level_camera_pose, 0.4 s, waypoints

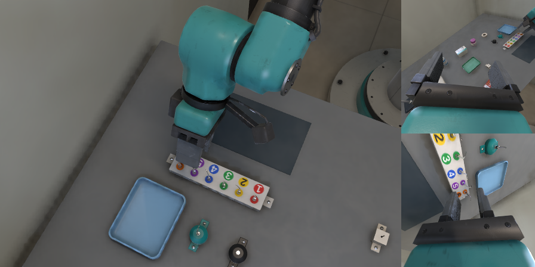R -44 584 219, -22 86 -46, -35 -51 -79, 36. L 423 363 100, -85 25 -47, -34 42 84, 94. Camera 656, -5 92 39, 100 6 0
R489646305478586454465449421036 L606591275415525453466542584094

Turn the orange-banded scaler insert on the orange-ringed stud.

R488648304477586453463448423036
